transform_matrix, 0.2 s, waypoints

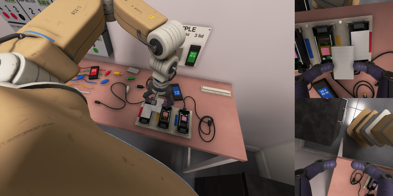R 290 -235 206, 0 0 -100, -64 77 0, 27, tips 0 -22 130, 0 21 130. L 319 210 67, 0 1 -100, -40 92 1, 36, tips 0 26 130, 0 -27 131. Base. Head 42 54. Camera 71 49 525, 43 39 -81, 67 -74 0
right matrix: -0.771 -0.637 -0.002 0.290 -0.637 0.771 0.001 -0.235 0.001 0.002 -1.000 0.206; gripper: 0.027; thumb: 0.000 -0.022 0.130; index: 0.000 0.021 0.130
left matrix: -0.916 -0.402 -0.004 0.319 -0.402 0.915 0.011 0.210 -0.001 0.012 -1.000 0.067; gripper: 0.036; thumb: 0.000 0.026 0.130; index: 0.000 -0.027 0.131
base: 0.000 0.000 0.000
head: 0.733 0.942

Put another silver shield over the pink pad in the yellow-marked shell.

right matrix: -0.771 -0.637 -0.003 0.290 -0.637 0.771 0.001 -0.235 0.001 0.003 -1.000 0.206
left matrix: -0.893 -0.450 0.001 0.318 -0.450 0.893 0.005 0.168 -0.003 0.004 -1.000 0.053; gripper: 0.022; thumb: 0.000 0.022 0.128; index: 0.000 -0.021 0.128
